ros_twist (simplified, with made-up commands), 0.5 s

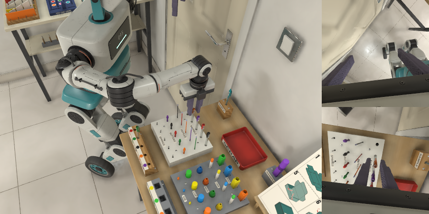R 523 -131 80, 0 0 -100, 75 66 0, 27. L 316 306 285, 0 0 -100, 0 -100 0, 128. Base. Camera 618 -839 988, -20 59 -78, 95 33 0

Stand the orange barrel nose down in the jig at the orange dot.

right_twist: {linear: {x: 0.000, y: 0.000, z: 0.010}, angular: {x: 0.00, y: 0.00, z: -0.03}}
right_gripper: {position: 0.000}
left_twist: {linear: {x: 0.000, y: 0.000, z: 0.000}, angular: {x: 0.00, y: 0.00, z: 0.00}}
left_gripper: {position: 0.128}
cmd_vel: {linear: {x: 0.000, y: 0.000}, angular: {z: 0.000}}
